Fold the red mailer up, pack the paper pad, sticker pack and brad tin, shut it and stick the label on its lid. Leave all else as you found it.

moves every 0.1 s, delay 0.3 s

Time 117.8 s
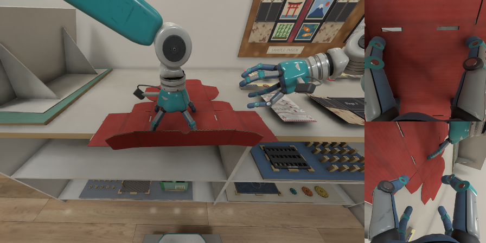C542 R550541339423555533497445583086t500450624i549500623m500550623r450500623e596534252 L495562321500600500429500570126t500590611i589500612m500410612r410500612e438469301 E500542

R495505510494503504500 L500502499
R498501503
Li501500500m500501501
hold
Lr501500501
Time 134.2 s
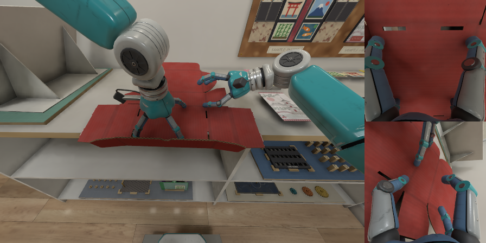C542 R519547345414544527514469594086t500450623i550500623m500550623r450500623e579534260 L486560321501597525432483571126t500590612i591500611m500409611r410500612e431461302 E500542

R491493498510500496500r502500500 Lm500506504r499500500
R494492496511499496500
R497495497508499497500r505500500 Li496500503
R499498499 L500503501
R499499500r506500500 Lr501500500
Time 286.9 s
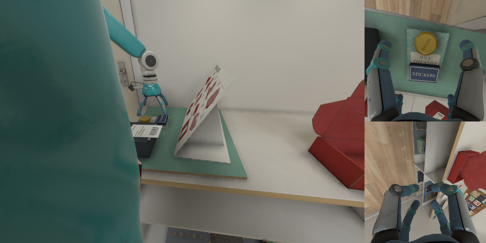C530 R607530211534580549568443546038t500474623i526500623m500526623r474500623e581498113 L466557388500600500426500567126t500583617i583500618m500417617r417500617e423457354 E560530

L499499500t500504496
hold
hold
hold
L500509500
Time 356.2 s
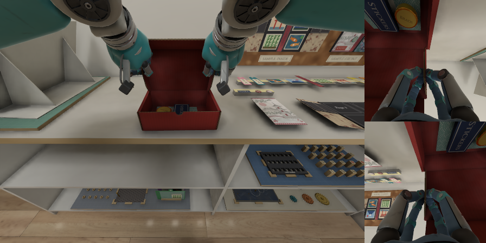C538 R522520342504565576434445550002t500492622i507500623m500507623r492500623e592489294 L473520342497565576432555451001t500507622i508500623m500492623r492500623e405498288 E500538

R501513488511498499500i478501485m499481488r522501485 L501512486511499501500t499484490i481498488m497520487r519498488
R501513489511498499500i478501485m499481488r522501485 L501512486511499501500t499484490i481498488m496520487r518498489
R501513489512498499500i478501485m499481488r522501485 L501513487511499500500t499484489i481498488m496520487r518498489
R501515490512499499500i478501485m499481488r522501485 L501514489512500500500t499484489i481498487m496519487r518498488
R500516492512500499500i478501485m499481488r522501485 L501516490512500501500t499484489i481498488m496519488r518498489
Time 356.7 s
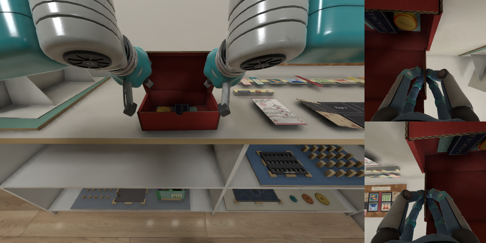C538 R523525337502550586433437538002t500492622i507500623m500507623r492500623e594494292 L473524337496550586433563460001t500507623i508500623m500492623r492500622e404503285 E500538

R500516493511500499500i478501485m499481488r522501485e495513495 L501517492512500501500t499484489i481497488m496519488r518497489
R500515494510500499500i478501485m499481488r522501485e495511496 L501516493511500501500t499484489i481497488m496519488r518497489
R500510496507500499500i478501485m499481488r522501485 L500510496t499484489i481497487m496519487r516497490
Ri478501485m499481488r522501485 L500504498501500501500t499484489i481497487m496519487r517497490
Ri478501485m499481488r522501485 Lt499484489i481497487m496519487r516497490
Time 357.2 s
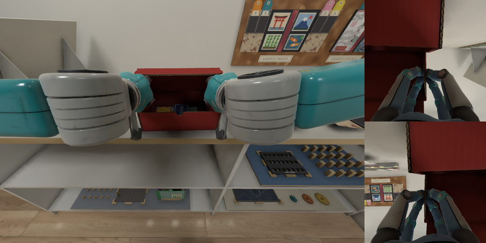C538 R523532333501530595432430522002t500492622i507500623m500507623r492500623e594501289 L473531332495529596433570475001t500507622i508500623m500492623r492500622e404511280 E500538

Ri478501485m499481488r522501485 Lt499484489i481497488m496519488r517497490
Rt500509495i483501489m499485491r517501489 Lt499484489i481497488m496518488r517497490
Rt500503499i494500497m500495498r506500497 Lt499484489i481497488m496518488r517497490
Rt500499500i501500500m500501500r499500500 Lt499484489i481497487m496518488r517497489
Rt500498500i502500500m500502500r498500500 Lt499484489i481497487m496519488r517497489
Rt500497499i503500499m500503499r497500499 Lt499484489i481497488m496519488r517497490
R500500501t500496499i504500499m500504499r497500499 Lt499484489i481497488m496518489r516497491
Rt500488500i514500500m500513500r487500500 Lt499484489i481497488m496518489r516497491
Rt500486500i512500500m500511501r486500500 Lt499484488i481497487m496520487r517497489
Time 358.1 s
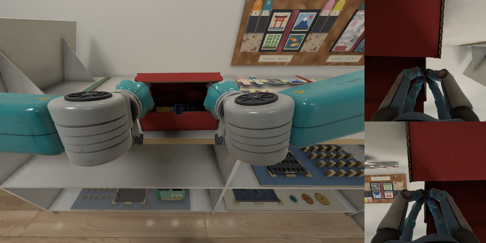C538 R523534332501525597432429519006t500490623i509500624m500509623r490500624e593503288 L473533331495525597433571478001t500507622i508500623m500492623r492500622e404513278 E500538

Rt500488500i508500500r487500499 Lt499484489i481497488m496520487r518497489
Rt500497500r495500500 Lt499484489i481497488m496519488r518497489
Rt500502500r501500500 Lt499484489i481497487m496518488r516497490
Rt500504501r503500501 Lt499484489i481497487m496518488r516497490
Lt499484489i481497488m496519488r517497490
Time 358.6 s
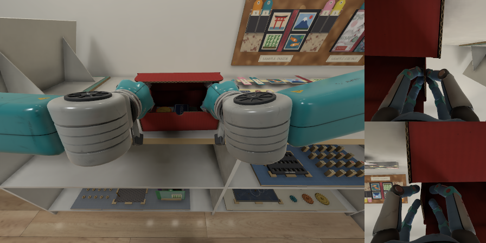C538 R523534332501526597432429519032t500475622i521500623m500520623r477500623e593503288 L473533331495525597433571478001t500507622i508500623m500492623r492500622e404513278 E500538

Lt499484489i481497488m495518488r516497490
R500498498 Lt499484489i481497487m495518488r516497490
R500497494 Lt499484489i481497487m495518488r516497490
R500496489 Lt499484489i481497487m495518488r516497490
R500496487 Lt499484489i481497487m495518488r516497490
R500496487 Lt499484489i481497487m495518488r516497490
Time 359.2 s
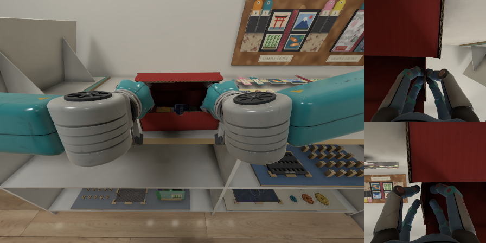C538 R523534332501526597432429520030t500478623i522500623m500522623r478500623e593503288 L473533331495525597433571478001t500507622i508500623m500492622r492500622e404513278 E500538

R500496487 Lt499484489i481497487m495518488r516497490
R500495488498500500500t500496500i504500501m500504500r496500500 Lt499484490i481497488m495518489r516497491
R502496492488500499500t500488500i513500501m500513500r488500500e504494502 Lt499484489i481497487m495518488r516496490
R507497497477500499500t500488500i513500500m500516500r488500500e511487504 Lt499484489i481497488m495519488r516496491
R514494499471500499500m500515500r491500500e520484502 Lt499484489i481497487m495519488r517496489
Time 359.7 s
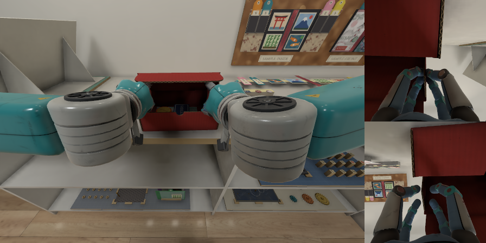C538 R523533326501526597432429520030t500478623i522500623m500522623r478500623e593505287 L473533331495525597433571478001t500507622i508500623m500492622r492500622e404513278 E500538

R521492499470500500500m500511499e525480500 Lt499484489i481497488m495518489r518496489
R523490498470499500500 Lt499484489i481496487m495518488r518496489
R523490498470499500500t500496500i504500500m500507499r496500500 Lt499484489i481496487m495519488r517496489
R522489498470499500500t500489500i511500500m500514499r488500500 Lt499484489i481496488m495519488r517496490
R519487499470499500500m500514499 Lt499484489i481496488m495519488r517496490
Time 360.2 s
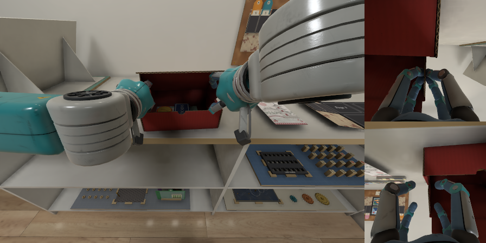C538 R528531323501561579431444545059t500465624i534500623m500538623r466500623e600498288 L473532331495525597433571478002t500507622i508500623m500492623r492500622e404513278 E500538

R505476502470499500500i508500500m500511499 Lt499484489i481496487m495519488r515496491
R490464505470499500500m500502500e482461521 Lt499484489i481496487m495519488r517496489
R482458505470499500500m500495501e475446524 Lt499484489i481496487m495519488r517496489
R480460505471499500500m500493501e469448521 Lt499484489i481496487m495519488r517496489
R470473505476499501500e460466518 Lt499484489i481496487m495519488r516496490
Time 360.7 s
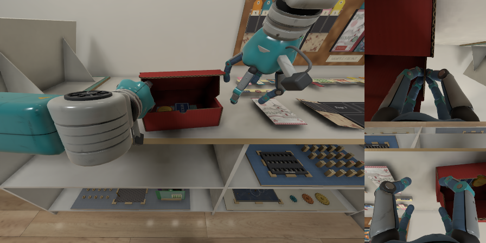C538 R538525323501593536429476566084t500455624i545500623m500553622r455500624e607487289 L473533331495526597433571478002t500507622i508500623m500492623r493500622e404513278 E500538

R457487504482499501500e450480516 Lt499484489i481496487m494519488r516496490
R451494504485499500500e445488512 Lt499484489i481496487m494519488r516496490
R450497505487500500500e443495507 Lt499484489i481496487m494519488r516496490
R451503506490500501500e442502503 Lt499484490i481496488m494519488r517496490
R452508507493500500500e440503498 Lt499484490i481496488m494519488r517496490
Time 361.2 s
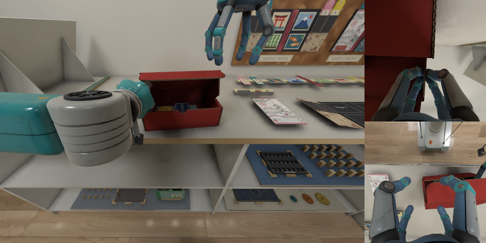C538 R523509325501599490427508568079t500454624i546500623m500547623r454500623e588465300 L473533331495526597433571478002t500507622i508500623m500492623r493500622e404513278 E500538

R453512508497500500500 Lt499484489i481496487m494519488r517496489
R456515508 L499501500500500500500t499484489i481496487m494519488r516496490
R473511505 Lt499484489i481496487m494519488r517496489
Lt499484489i481495487m494519488r516496490
R501499501 Lt499484489i481495487m494519488r517496489
